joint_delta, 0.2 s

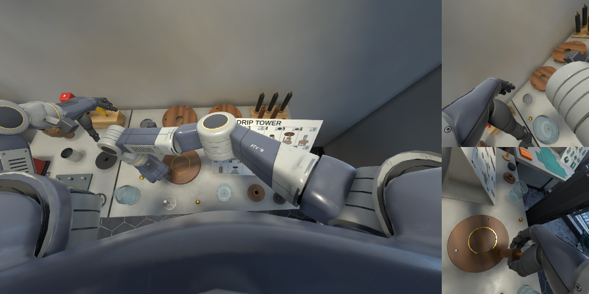R joints -51 68 -77 28 78 -96 -153, 285 232 133, 17 20 -97, -60 -76 -26, 20, tips 14 29 124, 24 64 125, 6 64 124, -10 40 63, -21 39 56. L joints 97 48 -67 115 66 -84 -15, 401 372 312, 5 -2 -100, -96 27 -6, 96, tips 15 12 123, 21 -106 124, 4 -106 125, -13 -107 122, -28 -104 102. Torso joints 708. Base. Head -3 66. Camera 93 1 766, 41 -2 -91, -5 -100 0

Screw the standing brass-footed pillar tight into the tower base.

R547482534539530549748485t502511497i499496499m500497499r500500497l500501498 L501499499500499500500500 B500500500
